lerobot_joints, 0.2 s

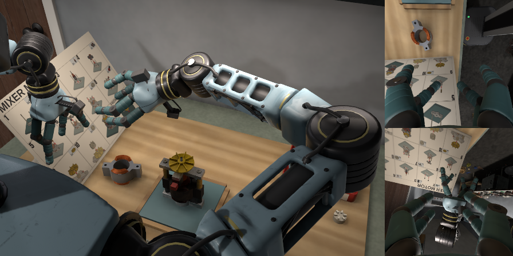R joints 104 38 -103 103 -23 38 9, 440 71 312, -11 90 -42, -95 -22 -22, 55, tips 19 -36 131, 19 36 131, -19 36 131, -19 -36 131. L joints 102 59 -93 123 -81 92 -119, 392 194 211, 0 -1 -100, -100 6 0, 112, tips 19 64 132, 19 -71 129, -19 -24 131, -19 24 131. Torso joints 755. Base. Camera -116 -324 780, 72 27 -64, 34 -94 -1
{"right_j1.pos": 104.3, "right_j2.pos": 38.2, "right_j3.pos": -103.1, "right_j4.pos": 102.6, "right_j5.pos": -23.0, "right_j6.pos": 37.7, "right_j7.pos": 9.2, "right_grip.pos": 50, "right_thumb_x.pos": 18.6, "right_thumb_y.pos": -35.9, "right_thumb_z.pos": 130.9, "right_index_x.pos": 18.6, "right_index_y.pos": 35.7, "right_index_z.pos": 131.0, "right_middle_x.pos": -18.6, "right_middle_y.pos": 36.0, "right_middle_z.pos": 131.1, "right_ring_x.pos": -18.6, "right_ring_y.pos": -35.9, "right_ring_z.pos": 131.0, "left_j1.pos": 101.8, "left_j2.pos": 59.1, "left_j3.pos": -93.3, "left_j4.pos": 123.3, "left_j5.pos": -80.9, "left_j6.pos": 91.9, "left_j7.pos": -119.1, "left_grip.pos": 100, "left_thumb_x.pos": 18.6, "left_thumb_y.pos": 64.0, "left_thumb_z.pos": 131.7, "left_index_x.pos": 18.6, "left_index_y.pos": -71.0, "left_index_z.pos": 129.1, "left_middle_x.pos": -18.6, "left_middle_y.pos": -24.2, "left_middle_z.pos": 131.3, "left_ring_x.pos": -18.6, "left_ring_y.pos": 24.1, "left_ring_z.pos": 131.4, "t1.pos": 754.8, "forward.pos": 0.0, "left.pos": 0.0, "turn_left.pos": 0.0}

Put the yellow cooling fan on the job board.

{"right_j1.pos": 106.4, "right_j2.pos": 34.8, "right_j3.pos": -102.1, "right_j4.pos": 101.0, "right_j5.pos": -45.4, "right_j6.pos": 60.4, "right_j7.pos": -6.5, "right_grip.pos": 50, "right_thumb_x.pos": 18.6, "right_thumb_y.pos": -36.0, "right_thumb_z.pos": 130.9, "right_index_x.pos": 18.6, "right_index_y.pos": 36.8, "right_index_z.pos": 131.0, "right_middle_x.pos": -18.6, "right_middle_y.pos": 35.7, "right_middle_z.pos": 131.2, "right_ring_x.pos": -18.6, "right_ring_y.pos": -35.9, "right_ring_z.pos": 131.2, "left_j1.pos": 101.8, "left_j2.pos": 59.1, "left_j3.pos": -93.3, "left_j4.pos": 123.2, "left_j5.pos": -80.9, "left_j6.pos": 91.9, "left_j7.pos": -119.1, "left_grip.pos": 100, "left_thumb_x.pos": 18.9, "left_thumb_y.pos": 64.0, "left_thumb_z.pos": 131.3, "left_index_x.pos": 18.6, "left_index_y.pos": -71.1, "left_index_z.pos": 129.0, "left_middle_x.pos": -18.6, "left_middle_y.pos": -24.2, "left_middle_z.pos": 132.0, "left_ring_x.pos": -18.6, "left_ring_y.pos": 24.0, "left_ring_z.pos": 131.4, "t1.pos": 754.6, "forward.pos": -0.1, "left.pos": -0.2, "turn_left.pos": 0.0}
